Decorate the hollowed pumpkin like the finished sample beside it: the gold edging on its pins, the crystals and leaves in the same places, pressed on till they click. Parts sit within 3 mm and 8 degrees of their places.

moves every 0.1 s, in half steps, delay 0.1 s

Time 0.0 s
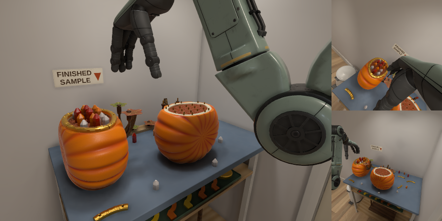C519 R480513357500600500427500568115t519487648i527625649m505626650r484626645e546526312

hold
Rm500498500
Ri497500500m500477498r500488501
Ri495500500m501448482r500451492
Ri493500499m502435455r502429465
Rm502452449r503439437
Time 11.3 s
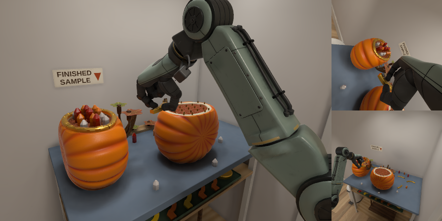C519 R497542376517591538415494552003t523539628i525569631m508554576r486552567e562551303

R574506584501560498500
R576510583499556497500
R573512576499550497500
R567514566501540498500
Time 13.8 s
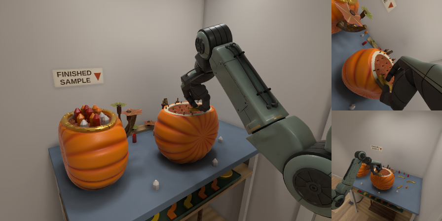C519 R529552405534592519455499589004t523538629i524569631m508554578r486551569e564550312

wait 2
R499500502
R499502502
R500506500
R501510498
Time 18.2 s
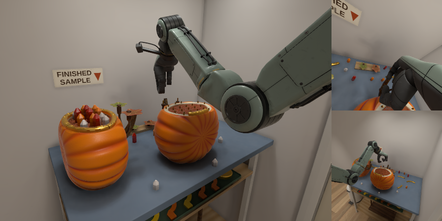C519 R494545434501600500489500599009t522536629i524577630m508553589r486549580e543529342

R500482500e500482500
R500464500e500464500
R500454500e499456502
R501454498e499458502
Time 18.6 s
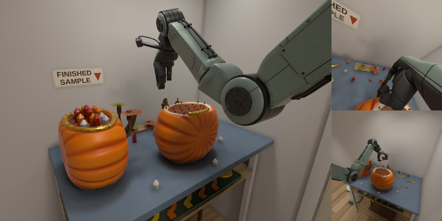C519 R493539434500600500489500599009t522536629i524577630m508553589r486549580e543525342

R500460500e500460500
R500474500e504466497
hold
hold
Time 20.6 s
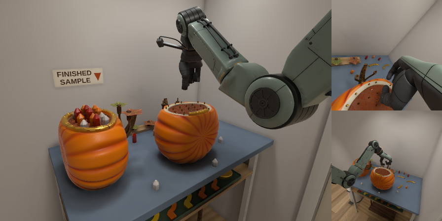C519 R519540432500600500524500597009t522536629i524577630m508553589r486549580e553524336

hold
B506500500
B517500500
B528500500
B538500500
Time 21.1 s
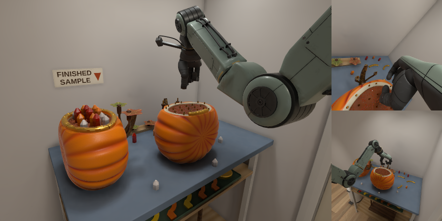C519 R518539433500600500524500597009t522536629i524577630m508553589r486549580e551524338

B546500500
R499502502 B552500499
B555500499
B556500499
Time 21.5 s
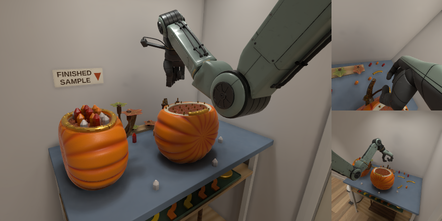C519 R503540447500600500524500597009t522536629i524577630m508553589r486549580e537524351

B553500500
B549500500
B542500500
B533500500
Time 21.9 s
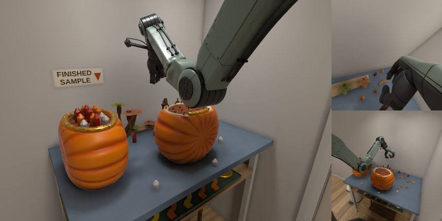C519 R485541464501600500525500597009t522536629i524577630m508553589r486549580e519524367

B522500500
B511500500
hold
hold
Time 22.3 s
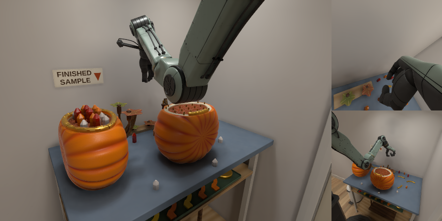C519 R478541471501600500525500597009t522536629i524577630m508553589r486549580e512524375

hold
hold
hold
R523518499499506497500
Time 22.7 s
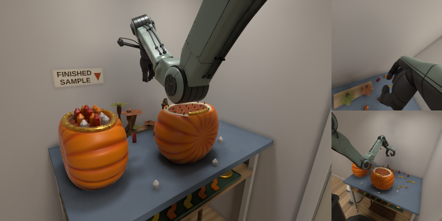C519 R478540471500600500525500597009t522536629i524577630m508553589r486549580e512524374

R553536494500512496500
R577550495499522493500
R589560501498534490500
R596570502498542487500
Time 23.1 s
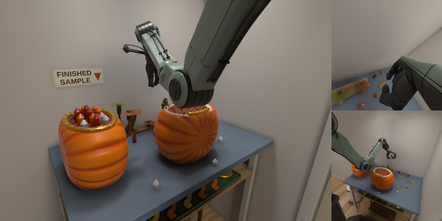C519 R488547470504600499534499594009t522536629i524577630m508553589r486549580e516527372

R599574500497548485500
R601574496495552484500
R600574493493552483500
R600574493490552484500
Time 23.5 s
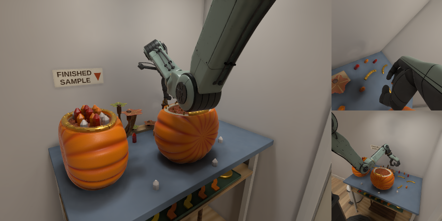C519 R511563470512599493564497577009t522536629i524577630m508553589r486549580e520529371

R599576493489552486500
R596572493490548488500
R591568493491542491500
R581558492493534492500
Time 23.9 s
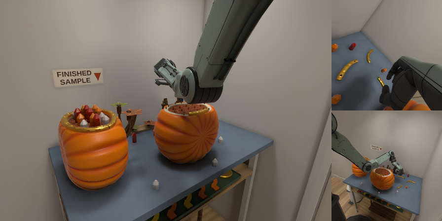C519 R533580468517597480588494547009t522536629i524577630m508553589r486549580e523525379

R569550493494528495500
R557542494495520497500
R547534495496514498500
R536526496499506497500
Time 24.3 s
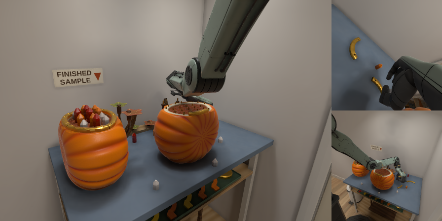C519 R548591466515595471596493527009t522536629i524577630m508553589r486549580e527520387

R524518497
R513508498
R503502499500500500500
hold
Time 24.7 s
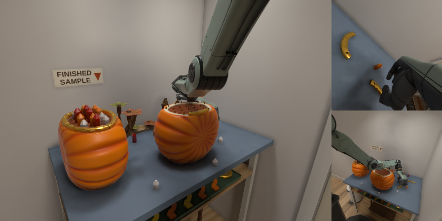C519 R554595465515594470597492524009t522536629i524577630m508553589r486549580e529519389

hold
hold
hold
R496516498t500498500i500502500
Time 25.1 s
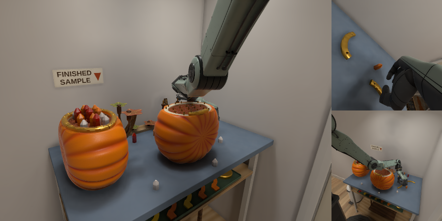C519 R554596465515594470597492524009t522536629i524577630m508553589r486549580e529518389

R492534498t500497500i499503500
R494540499
R497536501
R500526500
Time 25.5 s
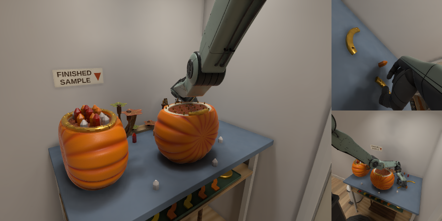C519 R553603465515594470597492524013t522534629i523579630m508553589r486549580e528516392

R500516500
R500506500
hold
hold
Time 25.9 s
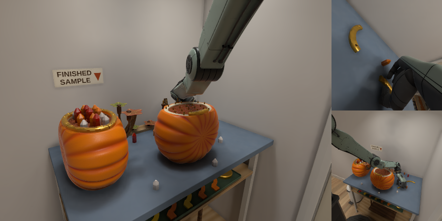C519 R553605465515594470597492524014t522534629i523580630m508553589r486549580e528513395

Rt500503500i500497500
Rt500505500i500495500
hold
Ri501495500
Ri501495500
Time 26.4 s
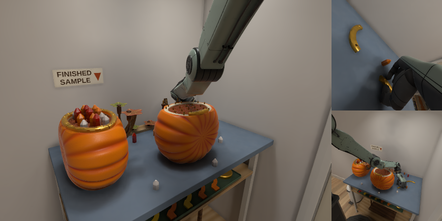C519 R553605465515594470597492524008t522537628i523576631m508553589r486549580e528513395

Ri501495500
Rt500502500i500495500
Rt501499500i500499500
Rt501502498i500497498m500500498r500500498
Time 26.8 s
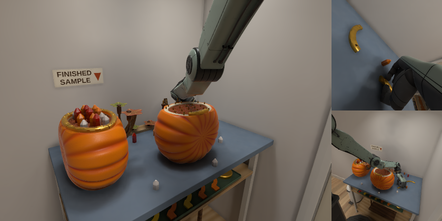C519 R553605465515594470597492524004t522538629i524571631m508553589r486549580e528513395

Rt501504498i501495497m500500496r500500496
Rt501506497
R500500500t501505499m500500496r500500496
Rt500503500i500498500m500500496r500500497
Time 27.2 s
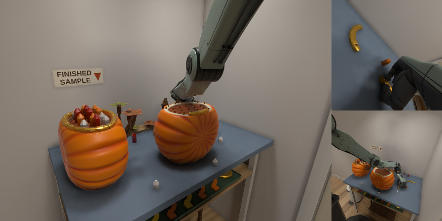C519 R553606465515594470597492524003t522539628i524569630m508553586r486549576e528513395

Rm500500496r500500497
Rm500500496r500501497
R500492500500498500500m500500497r500501497
R497474501500492500500
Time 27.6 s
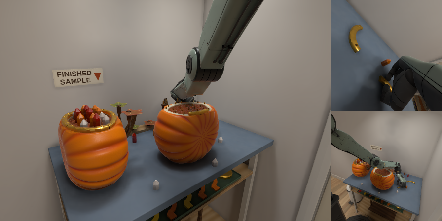C519 R553605465515594470597492524003t522539628i524570631m508553581r486549573e528513395

R496458498500490500500
R496454498500488500500i501496498r500501499
R494452499500480500500t501504498m500501499r500501499
R489450499500474500500i501495498m500501498r500501498
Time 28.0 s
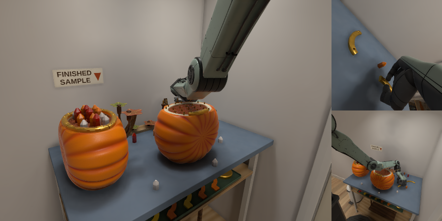C519 R553598465517594471595492531003t522539629i524570631m508553579r486550571e529521386

R488450496500472500500t501505497i501495497m500501497r500501498
R488448498500470500500t501506497i501494497
R486442497500464500500t501507497
R484438496500458500500i501494497m500500499r500500499
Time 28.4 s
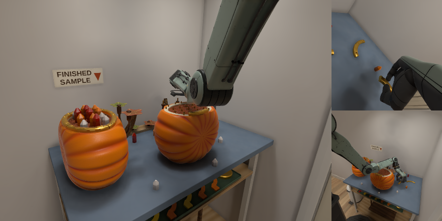C519 R550587465522594476586492550004t522539628i525569630m508554577r486551568e530528375

R482434495500452500500
R479428496500446500500
R475426492500442500500
R471428487500438500500
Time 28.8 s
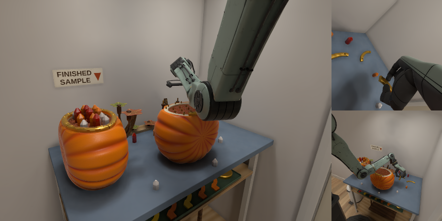C519 R547572464529595486562492578004t522539628i525569630m508554576r486551567e531534363

R464432482500436500500
R458438476500436500500
R450448470500436500500
R442462463500436500500
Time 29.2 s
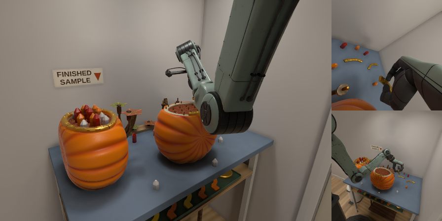C519 R539556461533594501519492598004t522539628i525569630m508554576r486551567e534538352

R439474457499436502500
R435486451499434502500
R433494447499436502500
R434498445499438502500
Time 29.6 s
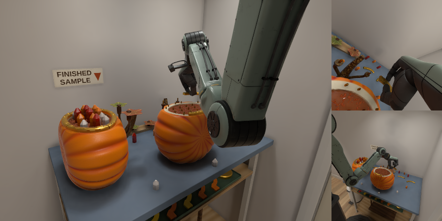C519 R527550454530594516476492597004t522539628i525569630m508554576r486551567e536540342

R435498444497440501500
R441498440497448501500
R450498440496456503500
R460502443496466503500
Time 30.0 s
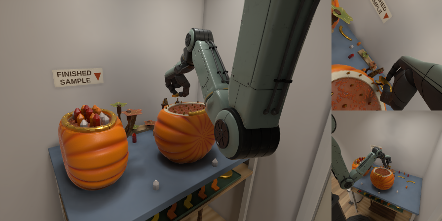C519 R511549440520594529432492573004t522539628i525569630m508554576r486551567e538541333

R472510449496476503500
R485518468499486502500
R494524486
R497516496t500506498i501495498
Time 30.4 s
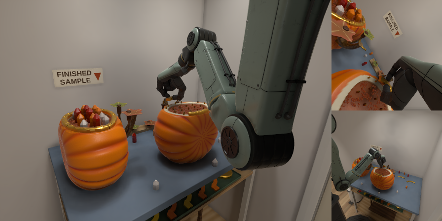C519 R505550430514594531420492559004t522539628i525569630m508554576r486551567e539541326

Rt500503499i500497499
Rm500500501r500500501
Rm500500502
Rr500499502
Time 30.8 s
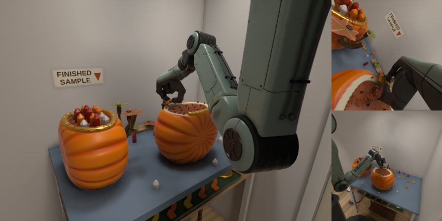C519 R504552429513594531419492558004t522539628i524570631m508554576r486551568e540541324

hold
hold
R497504501500502500500
R497506501
R498508499499502502500
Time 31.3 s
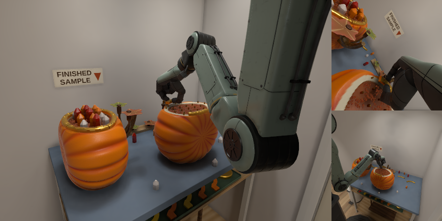C519 R504553429513594531420492559004t522539628i524570631m508554578r486550569e540541324

R500508500
R500510500500500500500
R500510500
R500510500
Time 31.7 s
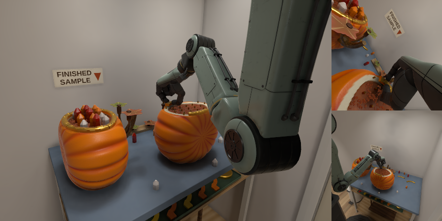C519 R504555429513594531420492559004t522539628i524570631m508554578r486550569e540541323

R501508498
hold
R500502500
hold
hold
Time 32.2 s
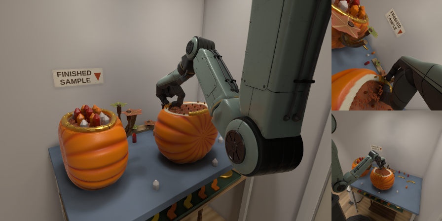C519 R504556429513594531420492559004t522539628i524569631m508554578r486550569e540541322

hold
Rr500501499
Rt500502499i500498499
Rt500501500i500499500r500499500
Rt500499500i500501500r500499501
hold
Rt500499500i500501500
Rt500499500i500501500
Rt500496501i499504500
Rt500496500
Ri499504500m500500502r500500501
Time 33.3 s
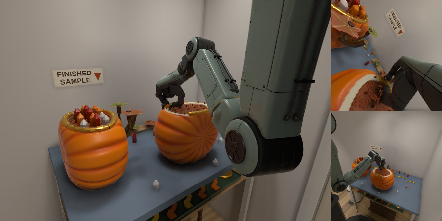C519 R504556429513594531420492559007t521537628i524571631m508554578r486550570e540541322

Rt501501500m500499506r500499505
R503490504t501503500m500500507r500499507
R507464513497502501500i500501500m500500507r500499507
R519452537496504503500m500499506r500499505
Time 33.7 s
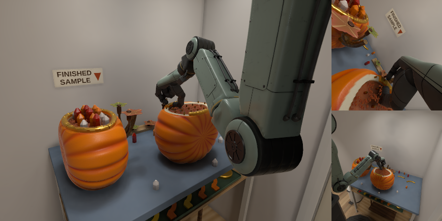C519 R504555430513594531420492559011t522535629i523576631m508553583r486549574e540541323

R538466574494506503500m500500503
R551494601493506505500m500500502r500500502
R552522613493506505500m500500502r500500501
R547544613493506505500
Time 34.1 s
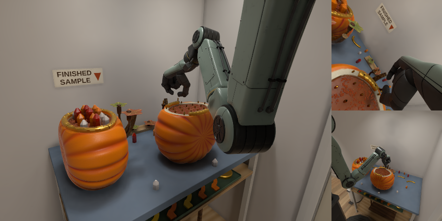C519 R510548441512596527422492562009t522536628i524576631m508553588r486548579e538540341

R539556608495506506500
R531562602495506504500
R524566593495506504500
R518566586497508505500
